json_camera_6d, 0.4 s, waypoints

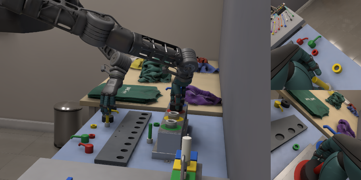R 163 60 1637, -4 97 23, -4 -23 97, 42, tips 15 17 124, 25 73 125, 6 74 125, -10 41 57. L -117 88 1728, -3 97 23, 31 -21 93, 25, tips 15 -27 124, 24 -67 126, 6 -67 125, -10 -40 66. Base. Camera 559, 4 -97 -23
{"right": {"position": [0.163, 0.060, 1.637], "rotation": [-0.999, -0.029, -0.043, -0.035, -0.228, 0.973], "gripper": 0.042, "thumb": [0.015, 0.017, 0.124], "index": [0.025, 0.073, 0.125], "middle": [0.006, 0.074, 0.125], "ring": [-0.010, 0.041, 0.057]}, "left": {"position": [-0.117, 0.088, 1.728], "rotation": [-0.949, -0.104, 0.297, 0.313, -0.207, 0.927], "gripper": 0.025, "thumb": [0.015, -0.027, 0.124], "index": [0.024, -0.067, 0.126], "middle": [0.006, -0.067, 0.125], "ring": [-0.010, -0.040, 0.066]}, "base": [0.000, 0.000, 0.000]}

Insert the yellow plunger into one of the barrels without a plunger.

{"right": {"position": [0.163, 0.062, 1.637], "rotation": [-0.933, -0.119, 0.339, 0.357, -0.199, 0.913], "gripper": 0.027, "thumb": [0.020, 0.062, 0.107], "index": [0.021, 0.051, 0.119], "middle": [0.006, 0.052, 0.117], "ring": [-0.010, 0.043, 0.056]}, "left": {"position": [-0.116, 0.087, 1.728], "rotation": [-0.949, -0.104, 0.297, 0.313, -0.207, 0.927], "gripper": 0.025, "thumb": [0.015, -0.027, 0.125], "index": [0.024, -0.067, 0.126], "middle": [0.006, -0.067, 0.126], "ring": [-0.010, -0.040, 0.066]}, "base": [0.000, 0.000, 0.000]}
